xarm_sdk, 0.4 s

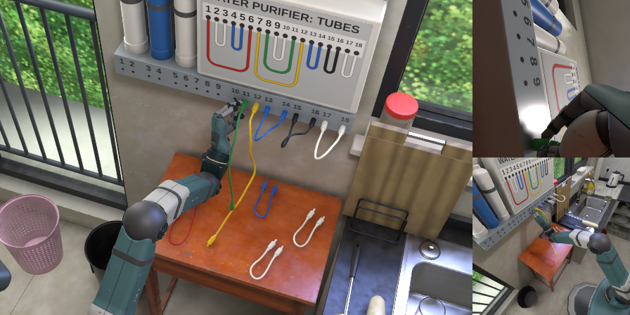R 769 -45 427, 91 -36 22, -5 41 91, 0, tips 12 37 123, 16 58 126, 7 45 63. Base. Camera -333 -455 1649, 59 22 -78, 40 -91 4
arm.set_servo_cartesian([769.5, -45.0, 426.8, 76.5, 20.9, 63.4])
arm.set_gripper_position(2)
arm.move_thumb(11.7, 36.7, 122.8)
arm.move_index(16.5, 58.5, 125.5)
arm.move_middle(6.8, 45.2, 62.9)
base.move(0.0, 0.0, 0.0)

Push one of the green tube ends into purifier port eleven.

arm.set_servo_cartesian([766.9, -48.3, 423.4, 77.6, 20.3, 64.2])
arm.set_gripper_position(0)
arm.move_thumb(12.5, 40.5, 121.4)
arm.move_index(17.2, 54.1, 124.1)
arm.move_middle(6.8, 45.2, 63.0)
